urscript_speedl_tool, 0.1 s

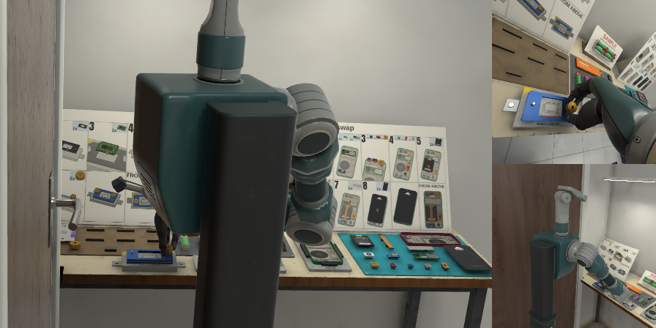R -118 723 1669, 2 100 3, 23 -4 97, 20, tips 16 28 124, 25 63 125, 6 63 126, -10 43 56, -22 42 51. Base. Camera 768, 3 29 96, 100 -9 0

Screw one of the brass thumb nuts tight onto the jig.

speedl(in_tool([-0.001, -0.004, 0.004, 0.03, 0.10, -2.13]), a=5)
rq_move(192)
set_thumb([0.001, -0.015, -0.001])
set_index([-0.002, 0.024, 0.000])
set_middle([-0.001, 0.023, 0.000])
set_ring([0.000, 0.000, 0.000])
set_little([0.000, 0.000, 0.000])
set_base([0.000, 0.000, 0.00])
